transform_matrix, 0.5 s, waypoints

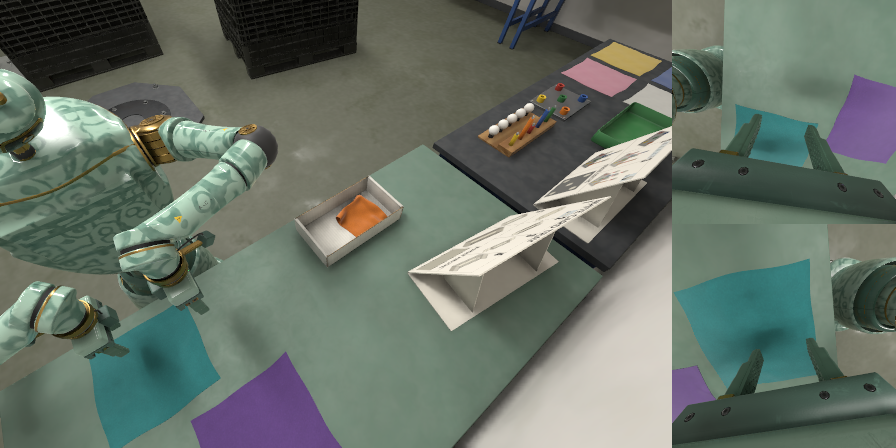R 434 -69 102, 0 0 -100, -100 1 0, 61. L 495 123 184, 1 1 -100, 100 0 1, 61. Base. Camera 873 212 818, -45 35 -82, 61 79 0
right matrix: -0.011 -1.000 -0.005 0.434 -1.000 0.011 0.002 -0.069 -0.002 0.005 -1.000 0.102; gripper: 0.061
left matrix: 0.003 1.000 0.005 0.495 1.000 -0.003 0.006 0.123 0.006 0.005 -1.000 0.184; gripper: 0.061
base: 0.000 0.000 0.000

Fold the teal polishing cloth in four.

right matrix: -0.010 -1.000 -0.006 0.435 -1.000 0.010 0.000 -0.068 0.000 0.006 -1.000 0.102
left matrix: 0.003 1.000 0.004 0.496 1.000 -0.003 0.005 0.124 0.005 0.004 -1.000 0.183
base: 0.000 -0.040 0.000
